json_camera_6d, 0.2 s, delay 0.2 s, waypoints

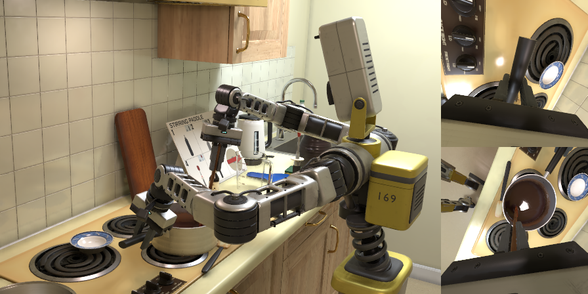R -15 57 1510, -19 97 15, -96 -15 -24, 9. L -209 244 1350, -40 82 41, -75 -55 36, 23. Base. Camera 673, 4 -97 -25
{"right": {"position": [-0.015, 0.057, 1.510], "rotation": [0.210, 0.184, -0.960, -0.960, -0.148, -0.239], "gripper": 0.009}, "left": {"position": [-0.209, 0.244, 1.350], "rotation": [-0.520, 0.165, -0.838, -0.753, -0.552, 0.359], "gripper": 0.023}, "base": [0.000, 0.000, 0.000]}

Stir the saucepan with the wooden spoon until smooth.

{"right": {"position": [-0.059, 0.061, 1.513], "rotation": [0.209, 0.214, -0.954, -0.934, -0.245, -0.260], "gripper": 0.000}, "left": {"position": [-0.209, 0.244, 1.350], "rotation": [-0.505, 0.177, -0.845, -0.762, -0.551, 0.340], "gripper": 0.017}, "base": [0.000, 0.000, 0.000]}
